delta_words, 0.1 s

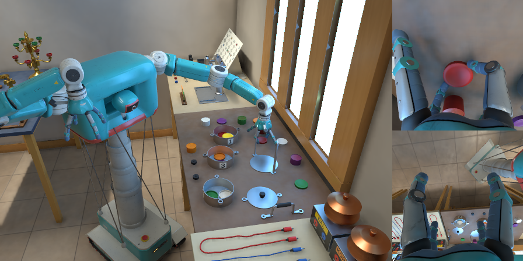R -400 599 963, 0 100 0, 67 0 74, 126, tips 0 -73 123, 72 0 123, 0 72 123, -72 0 123. L 318 969 1414, 0 100 0, -75 0 -66, 52, tips 0 32 123, 95 0 109, 0 -33 123, -95 0 109. Base. Camera 1761, -1 54 84, 100 3 0

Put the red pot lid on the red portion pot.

R right 0 L down 1 tipaway 0 close 16t500486495i495500505m500520494r505500504 B500500500
